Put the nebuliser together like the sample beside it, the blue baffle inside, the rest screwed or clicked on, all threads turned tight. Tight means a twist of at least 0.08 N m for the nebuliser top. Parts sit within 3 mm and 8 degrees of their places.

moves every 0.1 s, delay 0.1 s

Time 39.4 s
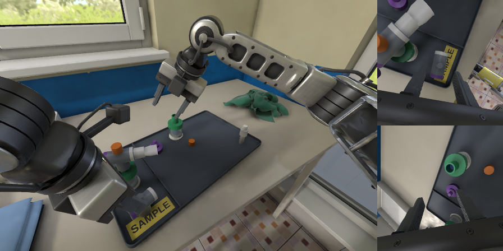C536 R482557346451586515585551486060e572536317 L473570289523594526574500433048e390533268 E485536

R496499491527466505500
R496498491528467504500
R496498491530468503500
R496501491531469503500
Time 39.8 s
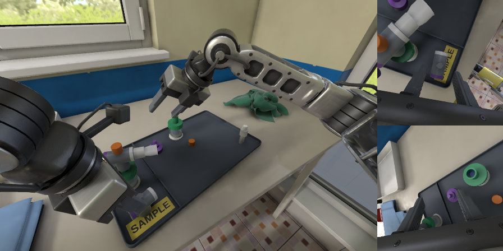C536 R481556342437575520573549548060e580541315 L473570289523594526574500433048e390533268 E485536

R496511490533471503500
R496522491533473503500
R497533492529478502500
R498539494523484502500
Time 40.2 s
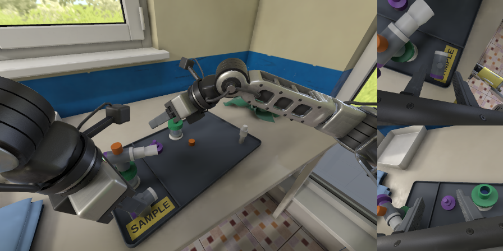C536 R479563338424561524541517589060e587548310 L473570289523594526574500433048e390533268 E485536

R498534496514491501500
R499524499506496500500
R500512500
R501505500500500500500
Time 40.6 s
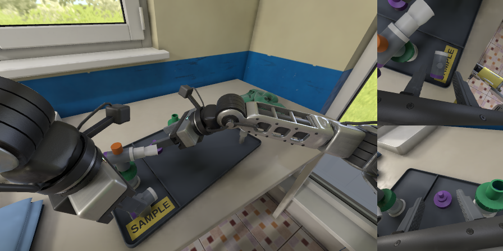C536 R478575337421556525530500595060e591555306 L473570289523594526574500433048e390533268 E485536

hold
hold
hold
R497502501 L500504501
R494506502 L501509503
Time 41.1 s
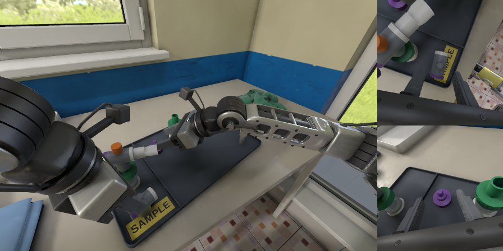C536 R478576337421556525530500595060e591556305 L473570290523594526574500433048e390533268 E485536

R490514503 L502517505e500506501
R487519503 L504522505
R487520504 L505523505
R489516503 L505519504
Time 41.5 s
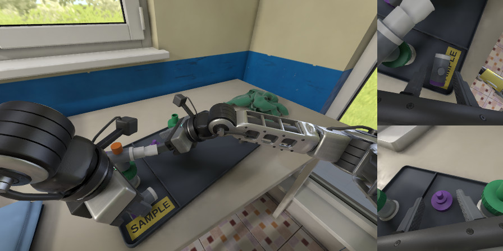C536 R474582338421556525530501595060e588559307 L474578291523594525574500433048e391535268 E485536

R494510502 L503512503
R498505501 L501506502
R499501500
hold
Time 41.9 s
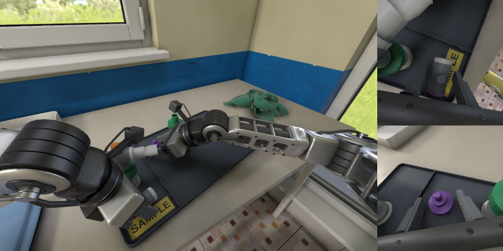C536 R471586339421556525530500595060e585562307 L475583293523594525574500433048e392539269 E485536

hold
R500500500500500499460 L500500500500500500460
R500500500500500499460 L500500500500500500460
R500500500500500500460 L500500500500500500464
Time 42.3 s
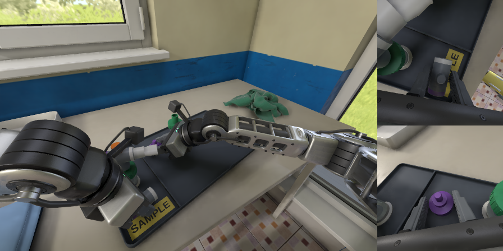C536 R471586339421556525530500595043e584562307 L475583293523594526574500433029e392539269 E485536

R500500500500500500490
R501500500500500500490
R500500500500500500490
hold
R500500500
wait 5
R503496499 L500494500
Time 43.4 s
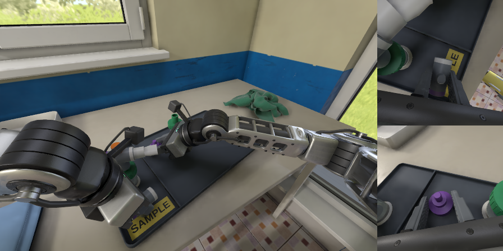C536 R471586339421556525530500595042e584562307 L476583293523594525574500433028e392539269 E485536

R506490498500500501500 L500487500
R512479496499501505500e516490495 L500477500
R519470495497502510500 L500467500
R526459492494502518500 L500458499
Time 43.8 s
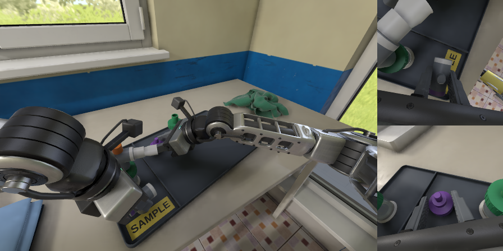C536 R474581338420554525531502595042e588560306 L476577293523594526574500433028e392536269 E485536

R530452491491502525500 L500453500
R529449491491502526500 L500451500
R524454493493501522500 L500450500
R515469496496500514500 L500451501500501499500
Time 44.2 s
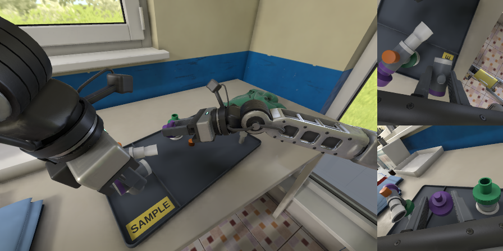C536 R486562334407529523530522593042e604555295 L475558293523594526574500433028e394525270 E485536

R506483498498500506500 L501453503500502498500
R501493499499500502500 L505463510499505494500
L510474518499509488500
L513486528500513481500
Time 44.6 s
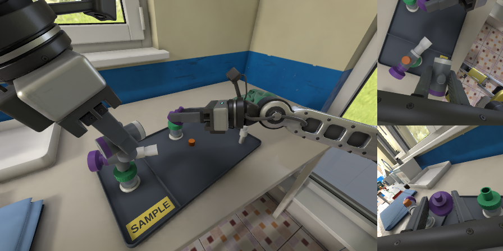C536 R490552333404517523527530592042e608553292 L476538294528593524571497430028e396517271 E485536

L516493534500517476500
L517496536501518474500
L517497536503517474500
L516496536504516474500
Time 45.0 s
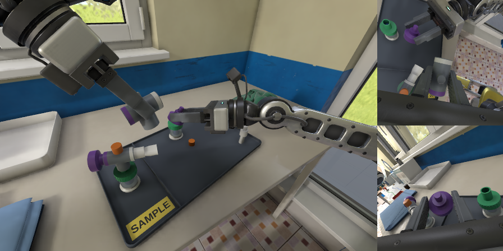C536 R490552333404517523527530591042e608553291 L483533307560579513549476416028e396530273 E485536

L516495536504516473500
L516494536505515473500
L515494535506513473500
L513495534506511473500
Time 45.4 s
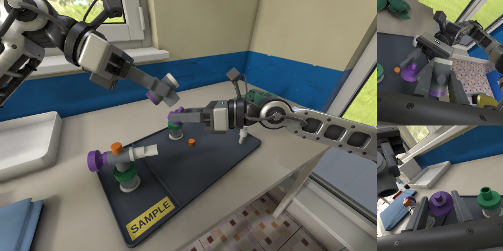C536 R490553333404518523527530591042e608553291 L490531323588548498516468406028e404546278 E485536

L511499532505510474500
L509508524504508480500
L506515515503504487500
L502512508502501493500
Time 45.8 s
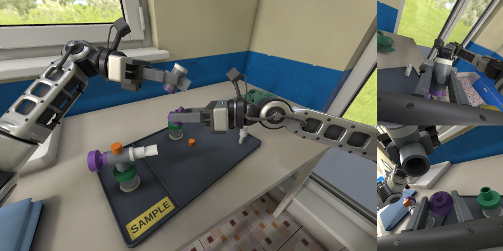C536 R490553333404518523527530591042e608553291 L495532336598514486490474404028e418556283 E485536

hold
L500501500
hold
hold
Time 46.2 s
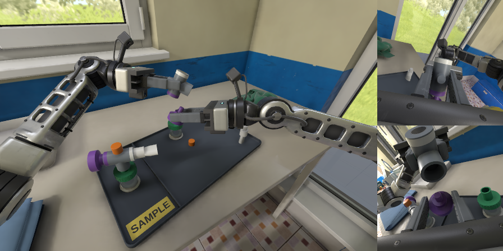C536 R490552333404517523527530591042e608553291 L495535338599508485488477404028e420559283 E485536

R496498502
R492495504 L500500500
R487491507
R485489509500500499500e486497516
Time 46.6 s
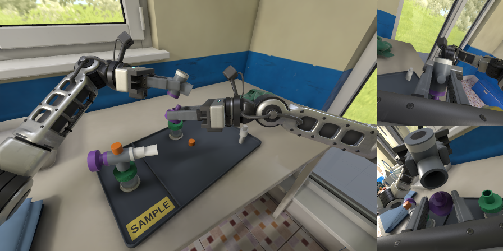C536 R488551334404518523527530591042e607553293 L495535338599508485488476404028e420559283 E485536

R488492507e489496513
R495494503
R501493502
R504491502
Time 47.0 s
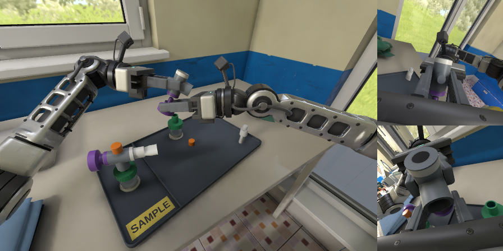C536 R484547337404518523527530591042e602552298 L495535338599509485488476404028e420558283 E485536

R504491502
R503493501
R502496501
R501499500
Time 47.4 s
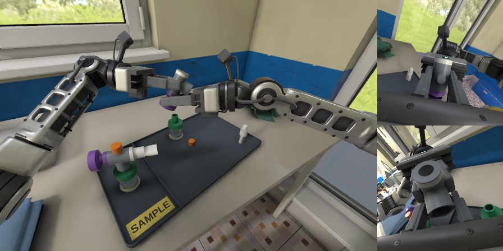C536 R485544337404518523527530591042e603551298 L495535338599508485488476404028e420558283 E485536

hold
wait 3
R501498500 L499503500
R503495501 L497505499
R504491502 L496507499
